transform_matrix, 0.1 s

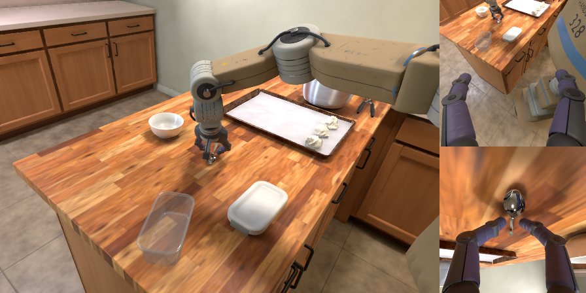R 298 -706 20, -15 -48 -87, 95 -30 0, 19, tips 0 -18 146, 0 17 146. L 302 72 344, -14 -82 -55, -99 15 3, 126, tips 0 75 146, 0 -74 147. Camera 406 3 526, -15 -81 -56, -99 13 7
right matrix: 0.257 0.954 -0.153 0.298 0.827 -0.299 -0.476 -0.706 -0.500 -0.004 -0.866 0.020; gripper: 0.019; thumb: 0.000 -0.018 0.146; index: 0.000 0.017 0.146
left matrix: -0.062 -0.988 -0.141 0.302 -0.548 0.152 -0.823 0.072 0.834 0.026 -0.551 0.344; gripper: 0.126; thumb: 0.000 0.075 0.146; index: 0.000 -0.074 0.147

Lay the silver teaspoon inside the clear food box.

right matrix: 0.257 0.954 -0.152 0.297 0.827 -0.298 -0.477 -0.706 -0.500 -0.004 -0.866 0.015; index: 0.000 0.018 0.146
left matrix: -0.063 -0.988 -0.141 0.302 -0.547 0.152 -0.823 0.072 0.835 0.025 -0.550 0.344
